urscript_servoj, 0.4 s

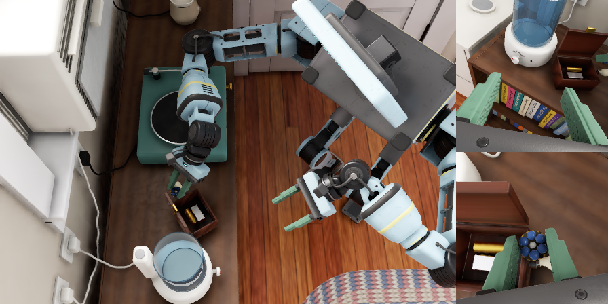R joints 120 49 -79 104 -128 72 56, 679 -251 93, 64 1 -77, 2 -100 1, 31. L joints 129 36 -76 130 42 -78 -110, 558 46 220, 78 -37 -50, -42 -91 0, 68. Torso joints 192. Camera 931 252 1406, -30 -33 -90, -70 72 -2
servoj([2.0983, 0.8517, -1.3732, 1.8129, -2.2261, 1.2621, 0.9833]) # right
rq_move(184) # right
servoj([2.2476, 0.6339, -1.3319, 2.2756, 0.7305, -1.3626, -1.9125]) # left
rq_move(97) # left
set_torso([0.192])

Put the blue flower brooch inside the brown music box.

servoj([2.1280, 0.6193, -1.4117, 1.8126, -2.3429, 1.5521, 1.3736]) # right
rq_move(197) # right
servoj([2.2527, 0.6328, -1.3287, 2.2761, 0.7356, -1.3662, -1.9131]) # left
set_torso([0.190])
